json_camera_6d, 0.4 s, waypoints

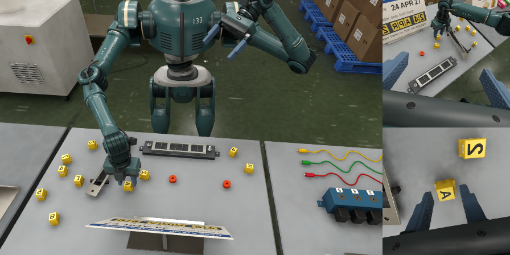R -230 196 896, -2 70 71, 100 7 -4, 41. L 89 -260 817, -67 74 6, -62 -60 51, 110. Base. Camera 822, 2 -71 -71
{"right": {"position": [-0.230, 0.196, 0.896], "rotation": [0.075, -0.708, 0.702, 0.997, 0.065, -0.041], "gripper": 0.041}, "left": {"position": [0.089, -0.260, 0.817], "rotation": [-0.413, -0.306, -0.858, -0.617, -0.598, 0.511], "gripper": 0.110}, "base": [0.000, 0.000, 0.000]}

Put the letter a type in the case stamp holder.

{"right": {"position": [-0.230, 0.207, 0.906], "rotation": [0.078, -0.707, 0.703, 0.997, 0.067, -0.043], "gripper": 0.041}, "left": {"position": [0.089, -0.260, 0.817], "rotation": [-0.413, -0.306, -0.858, -0.617, -0.598, 0.511], "gripper": 0.110}, "base": [0.000, 0.000, 0.000]}
